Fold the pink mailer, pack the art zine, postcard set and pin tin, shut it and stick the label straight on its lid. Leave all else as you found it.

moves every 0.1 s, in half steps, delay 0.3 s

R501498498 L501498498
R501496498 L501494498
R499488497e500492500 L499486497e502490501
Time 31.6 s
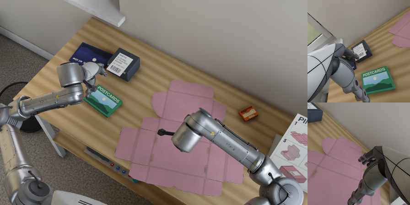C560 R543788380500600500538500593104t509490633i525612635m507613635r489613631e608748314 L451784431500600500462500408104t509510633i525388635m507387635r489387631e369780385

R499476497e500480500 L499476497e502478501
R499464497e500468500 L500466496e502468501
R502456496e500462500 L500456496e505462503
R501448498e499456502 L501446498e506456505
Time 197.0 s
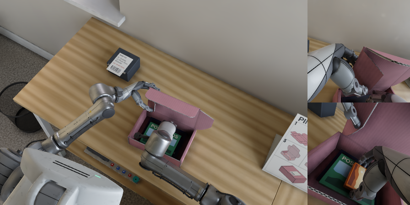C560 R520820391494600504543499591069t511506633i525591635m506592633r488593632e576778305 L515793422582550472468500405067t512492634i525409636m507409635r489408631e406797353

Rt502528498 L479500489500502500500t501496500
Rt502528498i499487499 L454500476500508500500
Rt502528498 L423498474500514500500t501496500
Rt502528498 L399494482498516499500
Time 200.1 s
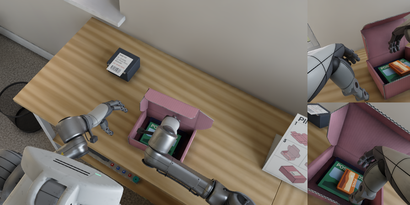C560 R525802385485599507542500591086t510499633i524601635m506600635r488601632e589773293 L479798394543589515461533414091t510503634i525396636m507396635r489395632e387803319

R647492445524498555500 L623520509483498529500e618472664
R629494485523504548500 L600526533473498527500e607454660
R596494531518510534500 L567536532470500523500e574452623
R573498578513512522500 L537542519473500518500e539460583
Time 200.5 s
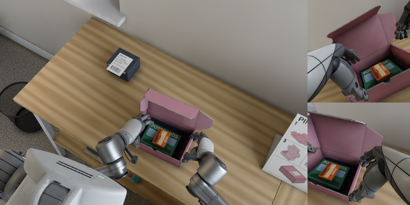C560 R553799368450584522541501591085t510500634i524601635m507601635r488601632e606755249 L508802385523595519459528413091t510503634i525396636m507395635r489395632e415803338

R567498620510512516500 L513540509481500511500e510472555
R564498634508512511500 L501530503489500503500e497484532
R555498625505512507500 L497514501
R540496588504508505500 L498502499498502499500
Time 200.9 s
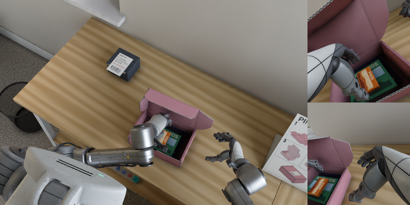C560 R573798379433566534545501589084t510501634i524601635m507601635r488601632e609750256 L521810390507600501458504409091t510503634i525396636m507395635r489395632e425795358

R518496539
R504498506
hold
hold
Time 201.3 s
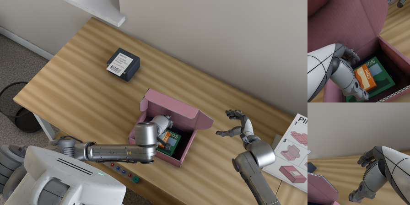C560 R584797402431560540550500586085t510501634i524601635m507601635r488601632e610748273 L522814390506600497457500410091t510503634i525396636m507395635r489395632e425794360

hold
hold
R495500502 L496498500
hold
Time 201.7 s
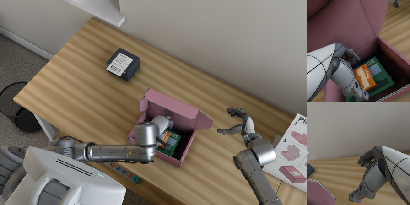C560 R584797402431560541551500586085t510501634i524601635m507601635r488601632e610750273 L522813390506600497457500410091t510503634i525396636m507395635r489395632e425794360

L496498498
R496498500
hold
Rt500501500i501497501m500499500 L498500499m500501500
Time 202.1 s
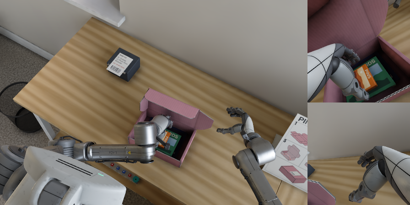C560 R584798402431560541551500586085t510501634i524601635m507601635r488601632e609750273 L521813390506600497457500410091t510503634i525396636m507395635r489395632e425794360

Rt501505500i501493501m500496500r500496500 L496510498500498500500t501496500i500503500m500505500r500504500
Rm500492500r500493500 L494524499500496500500t501493500i500507500m500508500r500507500
Rt501505500i500496500m500495500r500496500 L494530499500496500500t502490500i500509500m500510500r500510500
Rt501505500i500497500m500495500r500496500 L494528499500496500500t502490500i500510500m500505500r500510500
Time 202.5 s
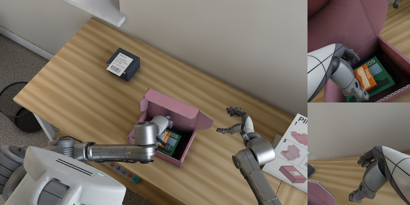C560 R584798402431560541551500586081t511502634i525598636m507600635r488600632e609750273 L521814390506600497458500409089t510502634i525397636m507397635r489396632e424794359

Rt501505500i500497500m500497500r500496500 L496516498t501496500i500503500m500505500r500505500
Rt500508500i499496500m500497500 Lt500496500m500502500r499500500
R491498504t500501500i500501500m500499500r501500500 L498504499t501477499i499510500m500507500r500502500
R481498511t500499500i500500499r500499500 L498508499t503460494i499520499m500511499r500505500
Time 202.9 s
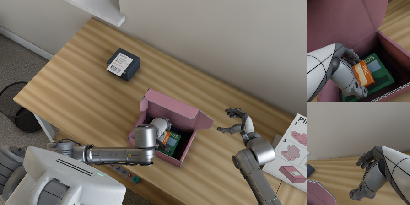C560 R584798402431560541551500586069t512508634i525593636m507593636r488595632e609750273 L521820390506600497460500408073t511494634i525406636m507405635r489406631e423796357

R461500514501500503500t500498500 L496518498t504453490i499525497m500514498r500507500
R444502514i500499500 L496532498t503455490
R446500499503500504500 L496536498t504454489i498526497m499516498
R462500478503498504500 L496536498t503459492i499522498m499514499r500506500
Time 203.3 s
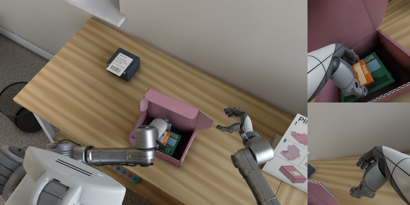C560 R581798404431560541551500586065t512510634i525592635m507592636r489592632e607754274 L521820390506600498460500408069t512491634i525406636m507406635r489406631e423796357

R472502463502494505500 L496536498t502466495i499518499m500511500r500505500
R469500459504492506500 Lt502471497i499515499m500510500r500504500
R458496463504492509500 Lt501476498i499512499m500508500r500503500
R448494469506492510500 Lt501479499i500510500m500507501
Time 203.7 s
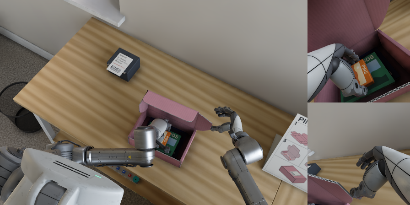C560 R571798400429557540549500587064t512511634i525591636m507592636r488592632e604760271 L521820390507600498460501408069t512492634i525407636m506406634r488406631e423796357

R440492485504492509500t499496500 Lt501480499i500509500m500506501
R434490507t499494500 Lt501479499i500510500
R437488526501502503500 Lt502472498i499514500m500508501r500504500
R447486542499506502500t499495500 Lt502468496i499516499m500509500
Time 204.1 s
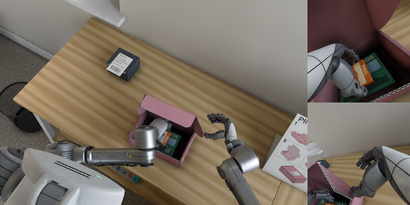C560 R562797394424552539545499589061t513515634i525591636m507592636r488592632e603763265 L521820390506600498460501408070t512493633i525407635m506407634r488406631e424796357

R463488555499510502500 Lt502467496m500510500
R477490562500514500500 Lt502467496i499517499
R488494559500514500500e456538547 Lt502467496i499516499
R495496549500512500500t500502501e467524539 Lt502468496
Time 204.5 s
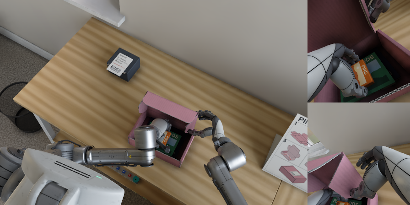C560 R550794400423550540546500589067t512508634i525591636m507592636r488592632e594773272 L521820390506600498460501408070t512493633i525407635m506407634r488406631e424796357

R498500530t501504501e479514523 Lt502469497i499515499m500509501
R499500511t501505501e492508507 Lt502470497
R505500482500498500500t501505500e511494483 Lt502471497i499514499
R511500452500492500500t501505500e534476456 Lt502471497
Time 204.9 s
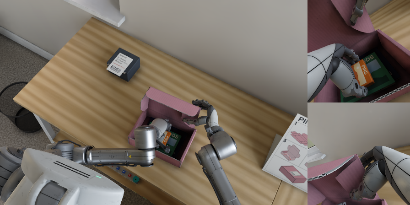C560 R548793411426550546553500585070t511506634i525591636m507592636r488592632e588779280 L521820390506600498460501408070t512493633i525407635m506407634r488406631e424796357

R528496429501488498500t501505500e557450437 Lt502472497
R545492413499486497500 Lt502472498m500508501
R565484417497488496500 Lt502473498i499513500
R576478426497492496500t500499500 Lt502473498
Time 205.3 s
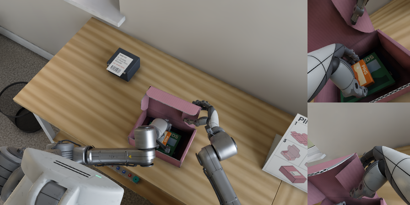C560 R550793404425550543550500587065t512510634i525591636m507592636r488592632e594774272 L521820390507600498460501408070t512493633i524407635m507407634r488406631e424796357

R554482456497496496500 Lt502473498
R524490483t500498500 Lt502471497i500515499m500509500
Lt502469497
Lt502469496i499516499
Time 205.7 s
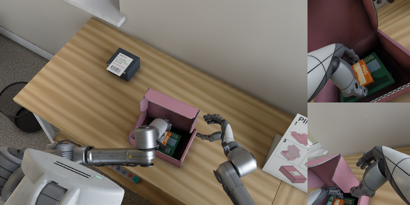C560 R564790387424553538545499590063t512512634i525591636m507592636r488592632e607756259 L521820390506600498460501408070t512493633i524407636m506407634r488406631e424796357

Lt502469497i499515499
Lt502469497
Lt502470497m500509501
Lt502470497i499514499
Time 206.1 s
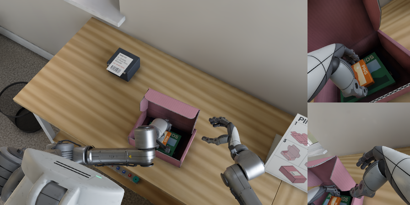C560 R565789386424553537544500590064t512511634i525591636m507592636r488592632e608754259 L521820390506600498460501408070t512493633i525407635m507407633r488406631e424796357

Lt502471497
R500502500 Lt502471497
Lt502471497
R499500502 Lt502472498
R503490508490498506500t500497500i500502500m500502500r500503500 Lt501483500i500508500m500505501r500502500
R513468518465498516500 L495532497t500497500i500501500m500501500r500501500
R527448525443498523500i500502500e549362579 L495526497t500501500i500499500m500499500r500499500
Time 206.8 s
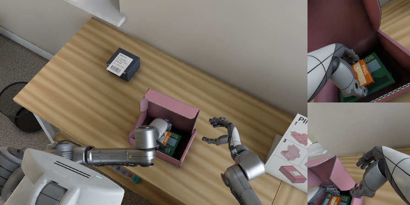C560 R565789386424553537544500590064t512511634i525591636m507592636r488592632e608754258 L521820390506600498460501408070t512493633i525407635m506407634r488406631e424796357

R533438528433498526500e530390583 L495520497
R528432528430496527500 L493510496t500501500i500499500m500499501r500499500
R519440523436492524500 L493476496t500501500i500499500m500498501r500498500e502496510
R510452521447490516500 L492438494504500497500t499504500i500496500m500496501r500496500e505490516
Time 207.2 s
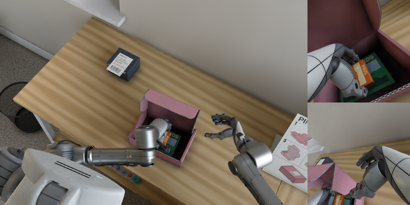C560 R569782390416551522541531586069t512508634i525593636m507593636r488594632e616732273 L521820390506600497460500408072t511494633i525406635m506406633r488405631e424796357

R481470524466486501500 L481416479523502485500t499507500i500492500m500493501r500493500e477498506
R450486528483482489500 L460420464541506474500t499505500i500494500m500495501r500495500
R412492540493480478500 L421444462540506466500t500501501
R387496550499480475500 L385468475530506468500e337502464
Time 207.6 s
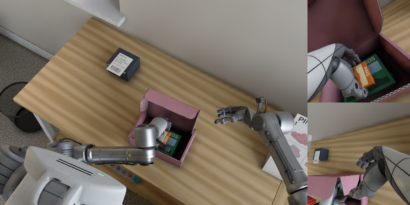C560 R573772394409541498530570565069t512508634i525593636m507594635r488594632e615724290 L520812390508600501460504408078t511497633i525403635m507403634r488402631e422795358

R381498553501480476500 L369488518513504480500i500501500e328474486
R390502549500482478500 L370496561498504490500e337446511
R421508536492484485500 L372498587491504495500e344424524
R451512517482486491500 L377498590490502497500e358412522
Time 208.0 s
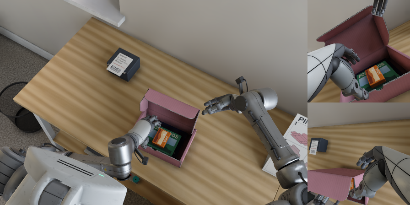C560 R551771404419555481530568567069t512508634i525593636m507594635r488594632e607723309 L499801387531592525461536415085t510500634i525398635m507399635r488398631e391795353

R470520498471488499500 L405496566493500496500e394422513
R479528480469488504500 L440496539495500497500e438448507
R480526469486490497500 L473496518
R477518461510490485500 L494498504
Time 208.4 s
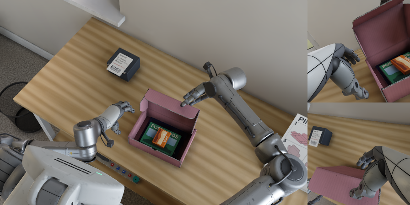C560 R538774409426557465528574561069t512508634i525593636m507594635r488594632e598721324 L474801404534592518460531414085t510499634i525399635m507399635r488398631e361778357

R474512451527488473500
R467510445535486466500
R467512447538486465500t500502499
R468516452535488466500
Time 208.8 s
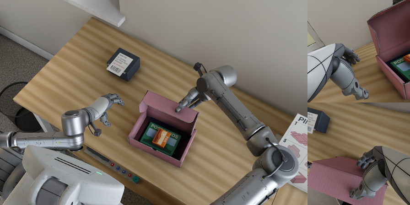C560 R534778402432561460529573562070t511507634i525593636m507594635r488594632e599721323 L471801407534592517460530413085t510499634i525399635m507399635r488398631e357775357

R471524456534492468500t500503500i500498500m500498500
R471530460532494469500t500506501i500496500
R474528464528494472500t500505501
R479524471523496478500t500505500i500497500m500496500
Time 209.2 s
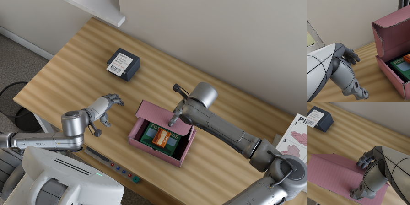C560 R529782393455586474538544581069t512508633i525593636m507594635r488595632e603722317 L471801406534592517461531413085t510499634i525399635m507399635r488398631e358775357

R486516484513498488500t500502500i500499500m500496500
Rt500501500m500497500
R499504497t499500500i500501500
hold
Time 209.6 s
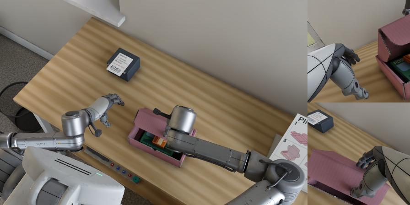C560 R525787387473596491541520589064t512511634i525590636m507594635r488595632e602729317 L471801406534592517461531413085t510499634i525399635m507399635r488398631e358775357

Rt500499500
Ri500501500
hold
L502498496
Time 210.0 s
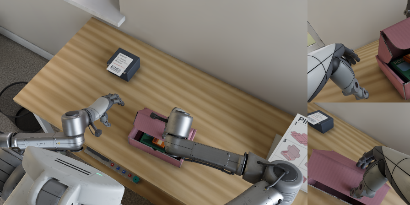C560 R525788387474596492541519589066t512510634i525590636m507593635r488595632e602729317 L471801407534592517461531413085t510499634i525399635m507399635r488398631e358775357

hold
hold
hold
R495512493508500493500i500501500e494512504
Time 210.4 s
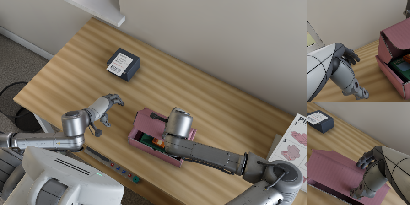C560 R525788387474596492541519589067t512509634i525591636m507593635r488595632e602729317 L471801406534592517461531413085t510499634i525399635m507399635r488398631e358775357

R488522487519498485500e489528503
R484528483525498481500m500499500
R485530481526500480500t500501500
R487530486526500480500
R490532493526500484500
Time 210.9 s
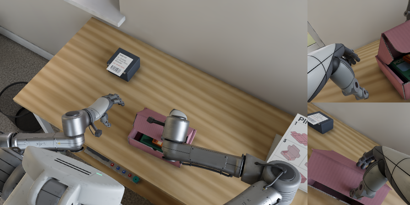C560 R523790386481598500541508591068t512508634i525592636m507592635r488595632e600734317 L471801406534592517461531413085t510499634i525399635m507399635r488398631e358775357

R496534495524500488500
R497532496522500489500e486538493
R499530497521500490500e485532494
R498528499520500492500e488532492
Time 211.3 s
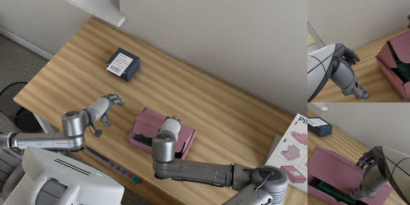C560 R521797384494597522540482590068t511507634i525592636m507592635r488595632e596745316 L471801406534592517461531413085t510499634i525399635m507399635r488398631e358775357

R499526502517502493500e488530494
R501524503513502493500
R500518500
R496512498496502500500
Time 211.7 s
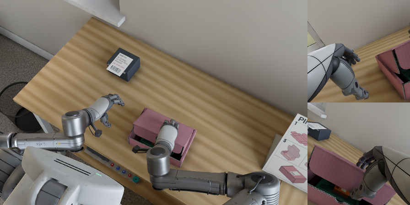C560 R521802384500593536539467586069t511507634i525592636m507592635r488595632e593751315 L471801406534592517461531413085t510499634i525399635m507399635r488398631e358775357

R496508495484502501500
R495504493476502503500t501504500i500498500m500497500
R496498491473500509500t500509500i500496500m500495500e504476513
R497494489471500512500t500509500i500495500r500499500
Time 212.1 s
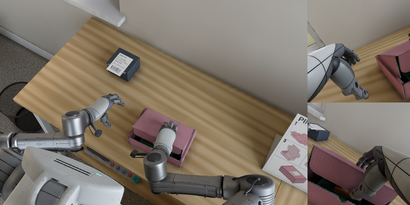C560 R520804384502593535539467586070t511507634i525592636m507594635r488595632e592753316 L471801406534592517461531413085t510499634i525399635m507399635r488398631e358775357

R497494489471500512500t500508500
R497496489474500511500t500506500
R499504493479500510500t500505500m500492500
R499510493482500509500t500503500i500499500m500492500
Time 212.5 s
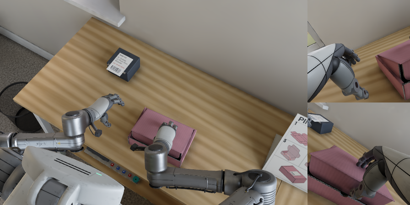C560 R519804382496599517541486590066t512510634i525590636m507597636r488594632e593748318 L471801406534592517461531413085t510499634i525399635m507399635r488398631e358775357

R499512493485500508500t500501500
R498514495488500505500t499497500i500504500m500501500
R498514495491500504500t499495500i500505500m499502500r500499500
R498514495494500504500t499494500i500506500m499504500r500501500e499498502
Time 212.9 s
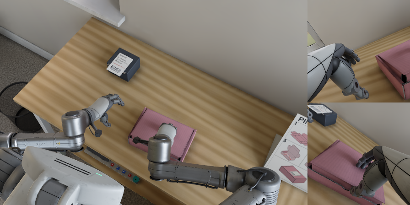C560 R518805380490599502541503591058t513515634i525587636m507591635r488594632e594746318 L471801406534592517461531413085t510499634i525399635m507399635r488398631e358775357

R500512496496500503500i500503500m500503500r500501500
R500508496497500501500
R500508496m500502501
hold
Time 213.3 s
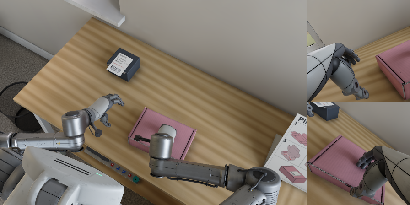C560 R518808379487599496540509591068t512509634i525593636m506593634r488594632e594746318 L471801406534592517461531413085t510499634i525399635m507399635r488398631e358775357

Rm500502502 L501500498
hold
R502506496i500499500m500500502r500499500 L496496507499500502500i500503500m500502500r500502500
R502498496t501503500i500495500m500495501r500495500 L474488550497502510500t501497499i500507500m500506500r500505500
R502486496t501507500i500492500m500492501r500492500 L447480599494504520500t501493500i500510501m500509501r500508500
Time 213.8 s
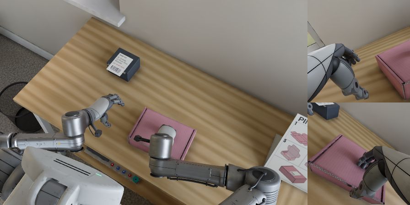C560 R518808379488599496540509591069t512508634i525593636m507593634r488594632e594746319 L471801406534592517461531413085t510499634i525399635m507399635r488398631e358775357

R509474500t502510500i500490500m499488500r500490500 L432472629492506525500t502491500i500510500m500510500r500510500e467374591
R524462501500500500500t502510500i500490500m500489500r500489500 L429468634492506525500t502490500i500510500m500510500r500511500e477370585
R570454504506500496500t502510500i500489500m500489500r500489500 L444472606494504520500t502489500i500510500m500511500r500511500
R614450506512500495500t502510500i500489500m500489500r500489500e566438433 L464480562496502512500t502490500i500505500m500510500r500510500
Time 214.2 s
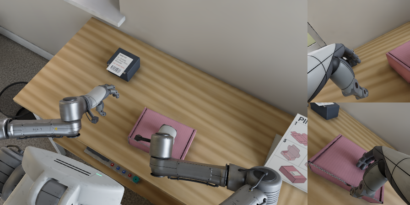C560 R519805379487599495540510591055t513515634i525585636m507585635r488586632e595745318 L461798424523597512455522414069t511493634i525409636m507408635r488407631e353759370

R631460502513500497500t502510500i500489500m500489500r500490500e570436412 L485486526499500506500t501491500i500505500m500505500r500505500
R624474499514500503500t502510500i500494500m500495500r500494500e559450402 Lt500497500i500504500m500503500r500503500
R607492497516502517500t501509500i500494500m500495500r500494500 Lt500497500i500503500
R589506494518502531500t501504500m500496500 Lt500498500i500502500m500502500
